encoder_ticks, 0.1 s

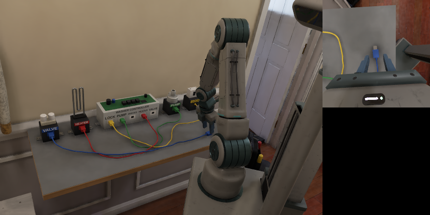R joints 65 22 -7 134 -40 21 101, 125 -380 43, -22 -21 -95, -70 71 0, 41. Torso joints 520. Base. Camera 186 769 779, 14 -85 -50, -97 -21 10
2782,2295,1964,3578,1593,2285,3201,41,520,0,0,2048

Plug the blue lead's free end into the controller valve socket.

2767,2335,1935,3576,1560,2240,3226,41,520,0,0,2048
